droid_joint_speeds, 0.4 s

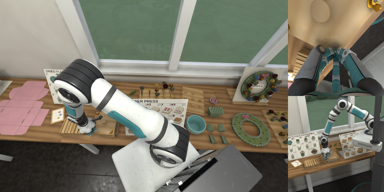R joints -37 48 107 0 25 -86, 456 304 76, 1 0 -100, -56 83 0, 5, tips 0 -15 145, 9 -5 148, 6 5 147, -5 7 149, -13 -4 146. Torso joints 807. Base. Camera 4 152 942, 49 -30 -82, -52 -86 0

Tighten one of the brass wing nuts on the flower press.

[0.00, 0.01, -0.03, 0.03, 0.03, 1.35, 0.88, 0.000, 0.000, 0.000, 0.005, -0.002, 0.007, 0.001, 0.003, 0.005, -0.002, 0.000, 0.004, -0.006, -0.001, 0.005, 0.000, 0.000, 0.000, 0.000]
